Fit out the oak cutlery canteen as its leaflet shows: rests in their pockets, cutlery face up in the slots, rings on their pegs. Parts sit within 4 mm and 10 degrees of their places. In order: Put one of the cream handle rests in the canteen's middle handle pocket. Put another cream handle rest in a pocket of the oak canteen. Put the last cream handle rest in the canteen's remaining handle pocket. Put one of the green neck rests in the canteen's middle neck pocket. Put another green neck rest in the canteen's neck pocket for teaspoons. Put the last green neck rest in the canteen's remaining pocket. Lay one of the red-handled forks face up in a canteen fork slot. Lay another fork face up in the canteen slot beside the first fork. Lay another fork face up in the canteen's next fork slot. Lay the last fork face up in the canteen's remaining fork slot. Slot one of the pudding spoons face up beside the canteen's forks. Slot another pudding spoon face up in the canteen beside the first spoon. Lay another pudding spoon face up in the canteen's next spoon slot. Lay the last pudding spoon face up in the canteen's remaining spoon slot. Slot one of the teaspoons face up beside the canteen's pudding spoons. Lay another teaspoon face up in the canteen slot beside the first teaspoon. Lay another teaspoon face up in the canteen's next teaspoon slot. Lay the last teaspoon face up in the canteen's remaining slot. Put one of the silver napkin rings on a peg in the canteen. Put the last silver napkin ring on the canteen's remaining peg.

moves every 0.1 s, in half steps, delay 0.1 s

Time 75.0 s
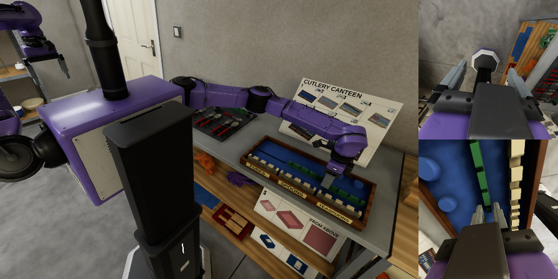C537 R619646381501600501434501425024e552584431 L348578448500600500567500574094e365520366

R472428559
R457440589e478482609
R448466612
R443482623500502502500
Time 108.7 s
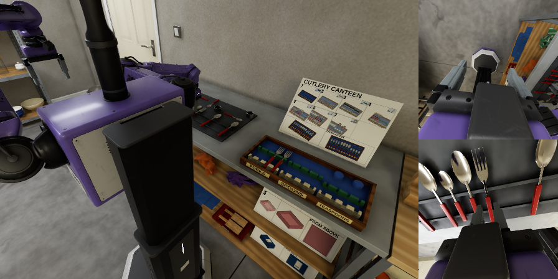C537 R482643514500600500575500434025e417571463 L348578448500600500567500574094e365521366

R502542500e501524506
R500540500e500526504
R500528500
R500516498
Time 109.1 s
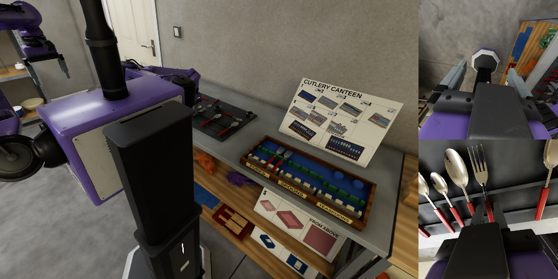C537 R482650514500600499575500434025e418574464 L348577448500600500567500574094e365520366

hold
hold
hold
R500500500500500500475
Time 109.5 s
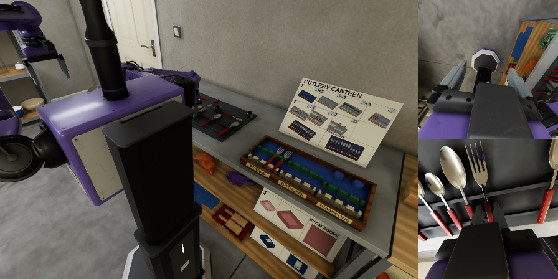C537 R482652513500600500575500434025e418575464 L348578448500600500567500574094e365520366

hold
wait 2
R500498500
R500492500
R500482500
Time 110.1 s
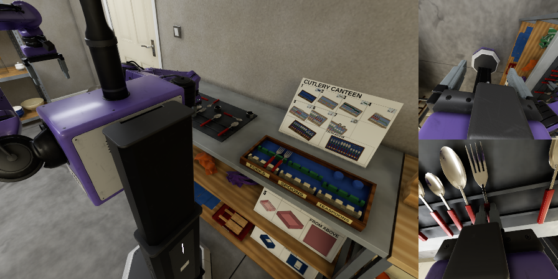C537 R482652513500600500575500434011e418575464 L348578448500600500567500574094e365520366

R500468500
R502452500e497478494
R513432495e502468498
R533420486e507464505
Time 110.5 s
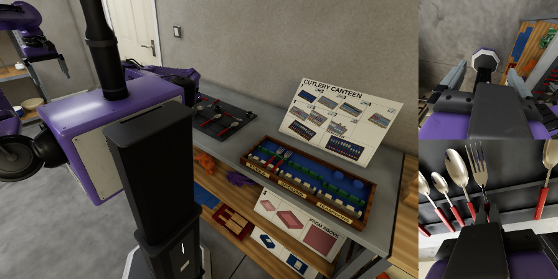C537 R482648514500600500575500434011e418572463 L348578448500600500567500574094e365520366

R567428473e519472526
R598448461e538484550
R622474453e552498569
R629490450e567506579
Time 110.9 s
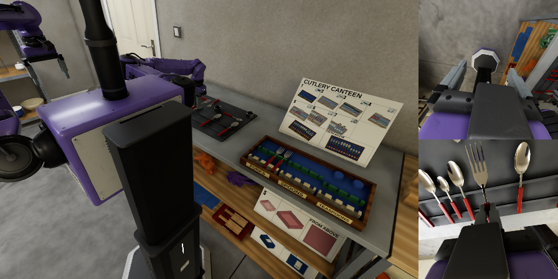C537 R491635510500600500576500434011e420568467 L347578448500600500567500574094e365520366

R629498444e573510579
R626500436e579516576
R621500425e586520571
R614500415e589520565
